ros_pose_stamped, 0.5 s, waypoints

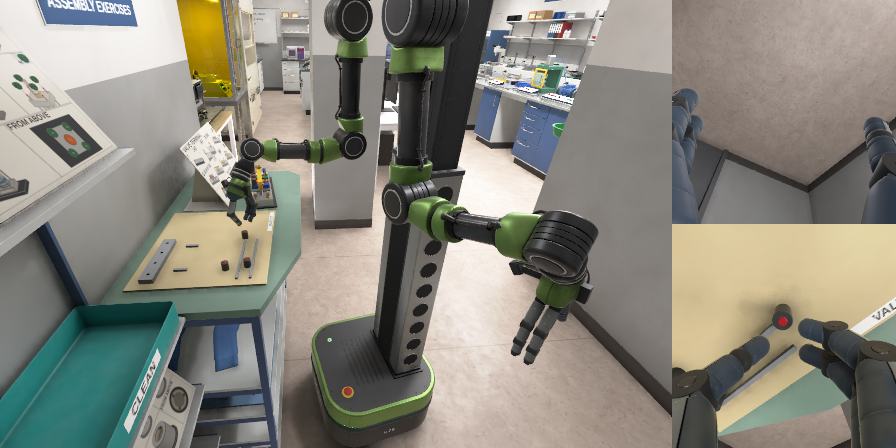R 458 -159 87, 0 0 -100, -75 -66 0, 23, tips 0 -20 145, 12 20 147, -12 19 147. L -59 577 169, -4 6 -100, -95 -33 2, 126, tips 0 75 145, 12 -74 147, -12 -74 147. Base. Camera 447 871 649, -26 -82 -51, -96 29 2
right_pose: {position: {x: 0.4579, y: -0.1592, z: 0.0866}, orientation: {x: 0.912, y: -0.411, z: 0.001, w: 0.000}}
right_gripper: {position: 0.0226}
right_thumb: {thumb_x: 0.0000, thumb_y: -0.0202, thumb_z: 0.1451}
right_index: {index_x: 0.0115, index_y: 0.0198, index_z: 0.1468}
right_middle: {middle_x: -0.0115, middle_y: 0.0192, middle_z: 0.1466}
left_pose: {position: {x: -0.0592, y: 0.5769, z: 0.1690}, orientation: {x: -0.813, y: 0.581, z: 0.035, w: 0.011}}
left_gripper: {position: 0.1261}
left_thumb: {thumb_x: 0.0000, thumb_y: 0.0752, thumb_z: 0.1454}
left_index: {index_x: 0.0115, index_y: -0.0741, index_z: 0.1465}
left_middle: {middle_x: -0.0115, middle_y: -0.0741, middle_z: 0.1465}
base: {forward: 0.0000, left: 0.0000, turn_left: 0.000}

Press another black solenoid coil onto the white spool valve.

right_pose: {position: {x: 0.4599, y: -0.1566, z: 0.0779}, orientation: {x: 0.913, y: -0.408, z: 0.000, w: -0.003}}
right_gripper: {position: 0.0251}
right_thumb: {thumb_x: 0.0000, thumb_y: -0.0222, thumb_z: 0.1451}
right_index: {index_x: 0.0115, index_y: 0.0218, index_z: 0.1468}
right_middle: {middle_x: -0.0115, middle_y: 0.0212, middle_z: 0.1466}
left_pose: {position: {x: -0.0593, y: 0.5767, z: 0.1691}, orientation: {x: -0.813, y: 0.581, z: 0.035, w: 0.012}}
